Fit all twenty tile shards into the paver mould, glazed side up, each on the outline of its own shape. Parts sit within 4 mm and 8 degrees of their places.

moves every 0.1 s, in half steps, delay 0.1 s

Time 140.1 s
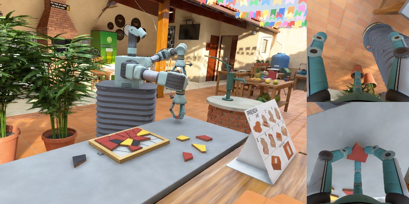C513 R546598588499600500600501499035t500475647i522513647m478512647e523531519 L558548703500600499518499402142t500582647i571459647m429459647e523504763

R462476346493578505500
R454488339493580505500
R450494338492582504500
R444496339491582505500
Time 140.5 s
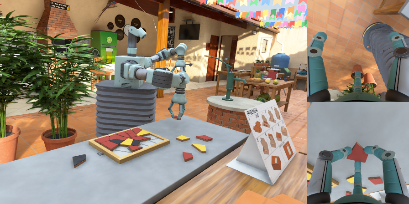C513 R540594563496600498590503457035t500475647i522513647m478512647e501529504 L557548703500600499518499402142t500582647i571459647m429459647e523504763

R442498342489582504500
R435498344489582504500
R431498346487582503500
R423498349487582503500
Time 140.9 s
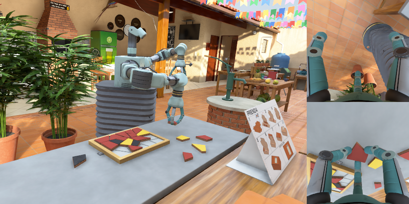C513 R530594537492600496561501421035t500475647i522513647m478512647e477529496 L557548703500600499518500402142t500582647i571459647m429459647e524504763

R420498352486582501500
R415498356485582503500
R409498359483580502500
R404498362483580502500
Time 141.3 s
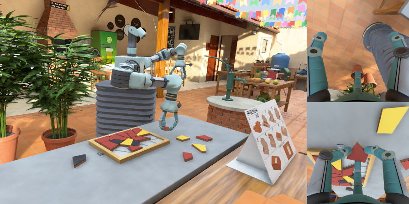C513 R517595513488599493519495402035t500475647i522513647m478512647e455529494 L557548703500600500518500402142t500582647i571459647m429459647e524504763

R400500367484580500500
R401502378483576499500
R408504392484568500500e422500516 Le501498498
R426506417487552500500t500505498i492497497m508497497e443502515
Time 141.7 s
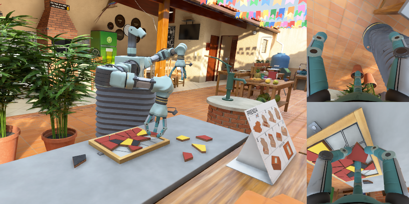C513 R501595491484598491475487404035t500475647i522513647m478512647e439528497 L557548703500600500518500402142t500582647i571459647m429459647e524504763

R448506444490536499500e465506510
R470504470494520501500
hold
hold
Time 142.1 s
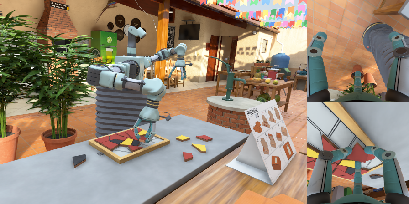C513 R493597482482598489456483412035t500476646i522513647m478513647e434529498 L557548703500600500518500402142t500582647i571459647m429459647e524503763

hold
R497496503498500499500
hold
hold
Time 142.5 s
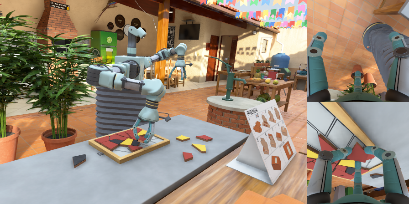C513 R492597482482598489456482412035t500476646i522513647m478513647e434529498 L557548703500600500518500402142t500582647i571459647m429459647e524503763

hold
R502504504503500503500t500503499i492497497m507497497
R505514504506500502500i493498497m507498497
R505522504506500502500m506498498
R500524503t500502499i494498498
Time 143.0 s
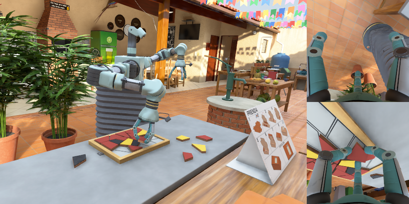C513 R493598482481598491456483412035t500475646i522513647m478513646e435529498 L557548703500600500518500402142t500582647i571459647m429459647e524503763

R500520503
R497514503i495498499m505499499
Rt500501500i498499500m502499500
Rt500499500i501500500m499500500
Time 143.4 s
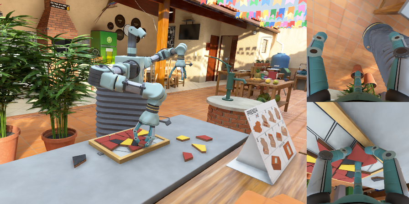C513 R493602482481598492456484412036t500475646i523514647m478513647e436529498 L557548703500600500518500402142t500582647i571459647m429459647e524503763

R499498502t500498500i502501499m498501499
Rt500497500i503502500m497502500
Rt500497500
Rt500497500i501501500m498501500
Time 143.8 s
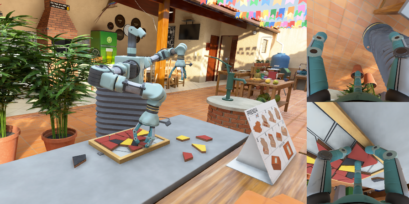C513 R493602482481598492456484412041t500473647i525515647m475514647e436529498 L557548703500600500518500402142t500582647i571459647m429459647e524503763

hold
R499496502i501500500
R499484502
R500472503500502500500
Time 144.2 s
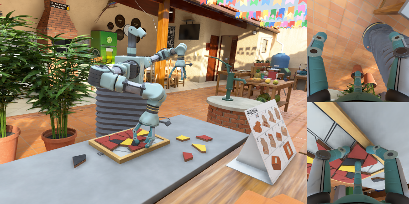C513 R493602482481598492456484412044t500470646i526515647m474515647e436529498 L557548703500600500518500402142t500582647i571459647m429459647e524503763

R511462509500504500500
R527460517500510497500t500496500i504502500m496502500
R561470533499520494500t500488500i510506500m490506500
R591482547496532492500
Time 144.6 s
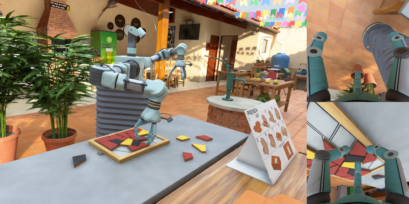C513 R497596484482598493451485414051t500466647i529517647m471517647e438528497 L557548703500600500518500402142t500582647i571459647m429459647e524503763

R619492560496540489500i507504500
R631496568496544489500
R637496570497546487500
R638496571497548487500
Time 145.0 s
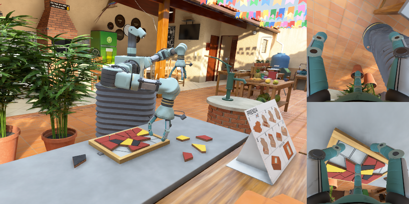C513 R518596494486599494432486428067t500458647i535521647m464521647e456529494 L558548703500600500518500402142t500582647i571459647m429459647e524503763

R640496573497548487500
R640496573499548489500e633496512
R640496573500548487500e634496521
R640496573500548487500e632496529
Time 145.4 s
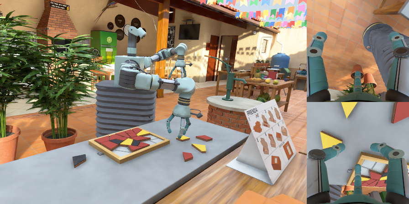C513 R541596505491600497415490449067t500458647i536521647m464521647e477529496 L557548703500600500518500402142t500582647i571459647m429459647e524503763

R638500571500548487500e630504538
R637502570500548487500e629508545
R628506568502546488500
R618510562502540491500
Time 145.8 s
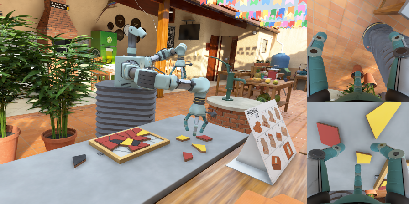C513 R564596516497600499404496473067t500458647i536521647m464521647e497529502 L558548703500600500518500402142t500582647i571459647m429459647e523503763

R590514549501532493500
R563518534502522494500
R531514518501512496500
hold
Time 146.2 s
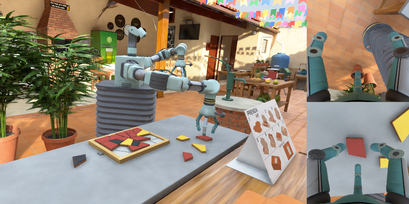C513 R577599523499600500401499488067t500458647i536521647m464521647e508532508 L558548703500600500518500402142t500582647i571459647m429459647e523503763

hold
hold
hold
R496518502
R496536502
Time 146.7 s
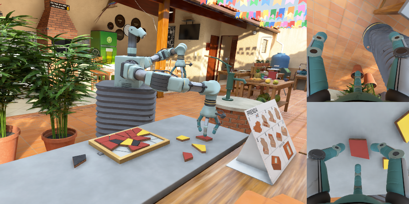C513 R577600523500600500401500489067t500458647i536521647m464521647e508532508 L557548703500600500518500402142t500582647i571459647m429459647e523503763

R496544502
R497536500t500504500i496498500m504498500
Rt500505500i496497500m504497500
Rt500505500i496497500m504497500
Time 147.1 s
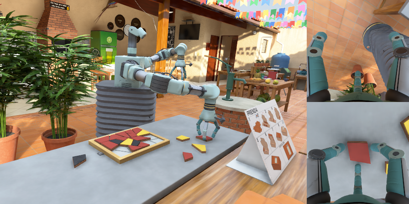C513 R577606523500600500401500489064t500460647i534520647m465520647e509536508 L558548703500600500518500402142t500582647i571459647m429459647e523503763

Rt500505500i496497500m504497500
Rt500505500i495497500m504498500
Rt500501500i499500500m505498500
Rt500503499i496498499m504498499
Rt500505498i492495497m507496497
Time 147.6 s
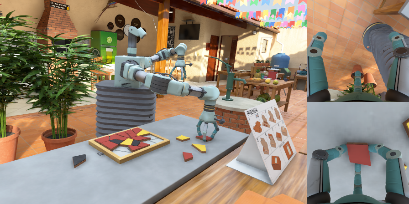C513 R577607523500600500401500489056t500464647i531518647m469518647e509536508 L557548703500600500518500402142t500582647i571459647m429459647e523503763

R497496500
R499484502m506497498
R494468501t500505499
R484454497499500502500
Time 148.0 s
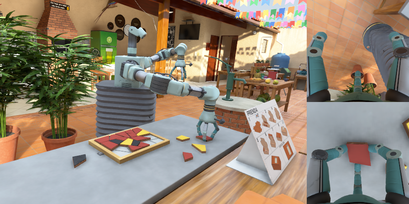C513 R577606523500600500401500489054t500465646i531517646m470517646e508535508 L558548703500600500518500402142t500582647i571459647m429459647e523503763

R465448489
R432444475498496506500
R400446461496494507500
R372458448497492510500
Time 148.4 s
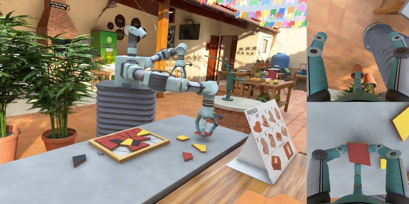C513 R571598521498600499401498488054t500465646i531517646m470517646e501530504 L558548703500600500518500402142t500582647i571459647m429459647e523503763

R356472442497490510500
R348486441498490512500
R348492441498490512500
R348496441497490513500
